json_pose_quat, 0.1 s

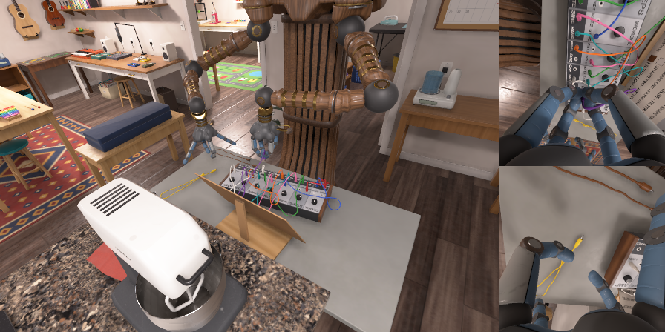R 577 -269 112, 3 12 -99, 44 89 12, 44, tips 0 -32 163, 146 0 158, 0 32 163, -144 0 160. L 534 62 201, -1 -6 -100, 50 87 -6, 4, tips 0 12 178, 10 0 178, 0 -12 178, -14 0 179. Base. Camera 1362 641 879, -62 -51 -59, -58 81 -9
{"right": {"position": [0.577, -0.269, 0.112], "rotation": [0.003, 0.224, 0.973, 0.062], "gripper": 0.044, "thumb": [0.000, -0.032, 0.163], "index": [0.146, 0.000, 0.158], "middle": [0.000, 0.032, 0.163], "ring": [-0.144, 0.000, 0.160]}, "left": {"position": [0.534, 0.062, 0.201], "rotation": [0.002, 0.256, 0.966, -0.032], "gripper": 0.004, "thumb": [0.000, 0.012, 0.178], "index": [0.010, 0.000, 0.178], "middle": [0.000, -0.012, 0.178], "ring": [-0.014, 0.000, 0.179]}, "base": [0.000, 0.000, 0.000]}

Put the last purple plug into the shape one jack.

{"right": {"position": [0.571, -0.264, 0.084], "rotation": [0.002, 0.152, 0.988, 0.017], "ring": [-0.146, 0.000, 0.157]}, "left": {"position": [0.509, 0.061, 0.159], "rotation": [0.003, 0.302, 0.953, -0.006], "gripper": 0.000, "thumb": [0.000, -0.008, 0.165], "index": [-0.019, 0.000, 0.157], "middle": [0.000, 0.018, 0.156], "ring": [0.017, 0.000, 0.157]}}
